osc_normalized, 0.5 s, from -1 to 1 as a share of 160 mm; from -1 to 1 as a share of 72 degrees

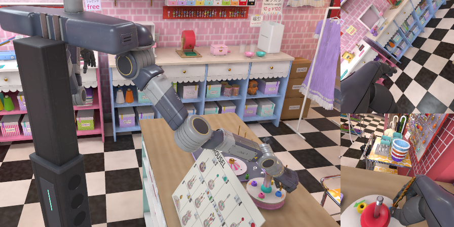R 380 -700 86, 31 16 -94, 45 -89 -1, 2, tips 15 35 124, 16 57 125, 7 46 63, -10 43 56, -22 42 51. L 410 368 359, 0 0 -100, -92 -39 1, 96, tips 15 12 123, 21 -106 124, 4 -106 125, -13 -107 122, -28 -104 102. Base. Camera -659 -810 858, 76 47 -44, 54 -84 3

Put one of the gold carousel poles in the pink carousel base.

[-0.001, 0.012, -0.051, -0.011, 0.010, 0.000, 0.99, 0.000, 0.000, 0.000, 0.000, 0.000, 0.000, 0.000, 0.000, 0.000, 0.000, 0.000, 0.000, 0.000, 0.000, 0.000, 0.000, 0.000, 0.000, 0.000, 0.000, 0.000, -1.00, 0.000, 0.000, 0.000, 0.000, 0.000, 0.000, 0.000, 0.000, 0.000, 0.000, 0.000, 0.000, 0.000, 0.000, 0.000, 0.000, 0.000, 0.000]
